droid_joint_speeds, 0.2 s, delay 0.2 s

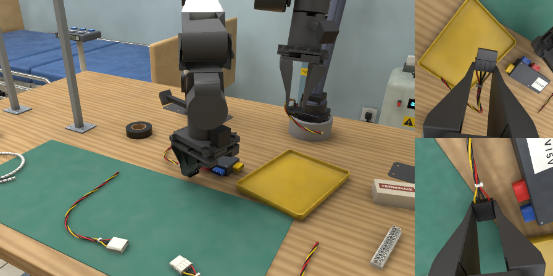R joints 40 26 94 61 90 -39, 338 -104 27, -2 0 -100, -98 19 2, 23. L joints 64 3 93 80 102 -91, 260 61 171, 22 2 -98, 41 -91 7, 22. Camera 805 279 393, -72 -53 -45, -59 81 0

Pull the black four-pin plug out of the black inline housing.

[0.00, 0.03, 0.00, -0.08, 0.00, 0.01, 0.83, 0.05, 0.07, -0.03, 0.07, 0.10, 0.00, 0.84]
